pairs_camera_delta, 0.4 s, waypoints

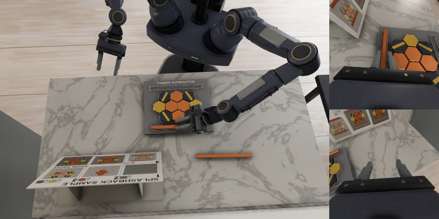R -244 -167 1095, -25 91 32, -94 -31 12, 67. L 61 65 1096, -79 26 55, -5 -93 37, 18. Base. Camera 1091, 1 -37 -93

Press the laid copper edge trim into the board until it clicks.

R: position x=+0 y=+0 z=+0 rotation rx=+0.0 ry=-0.6 rz=-0.4 | L: position x=-13 y=+1 z=+2 rotation rx=+0.2 ry=+0.1 rz=-0.2 grip=+4 | base forward=+0 left=+0 turn_left=+0.0
